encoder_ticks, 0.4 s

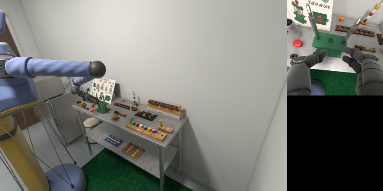R joints 83 33 -119 132 -57 -66 -116, 606 -71 1000, 64 13 -76, 33 -94 12, 48, tips 0 -36 176, 15 35 178, -15 34 178. Torso joints 909. Base. Camera 197 -1514 1702, 53 73 -43, 79 -61 -8
2991,2428,695,3545,1399,1300,732,48,0,-36,176,15,35,178,-15,34,178,909,0,0,2048

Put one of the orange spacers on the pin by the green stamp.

2976,2279,703,3519,1217,1310,877,48,0,-36,176,15,35,178,-15,34,178,909,0,0,2048
